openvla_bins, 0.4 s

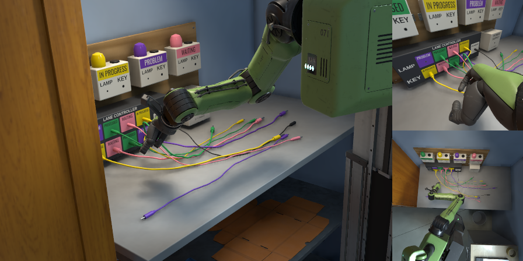R -150 56 1339, -53 80 27, 5 -29 96, 13, tips 17 27 106, 17 67 108, 6 44 74, -10 40 66. Base. Camera 1455, -6 -93 -36

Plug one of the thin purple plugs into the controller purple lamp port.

164 124 108 149 56 84 36 128 128 128 128 128 128 128 128 128 128 128 128 128 128 128
